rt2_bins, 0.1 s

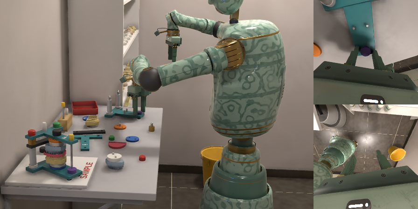R 413 -355 1047, 0 1 -100, 48 -88 -1, 60. L 464 94 882, -1 0 -100, -44 -90 0, 41. Base. Camera -66 2020 1486, 22 -94 -28, -97 -24 3

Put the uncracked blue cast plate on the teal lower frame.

0 128 128 128 128 128 128 116 128 132 135 128 128 132 87 128 128 128
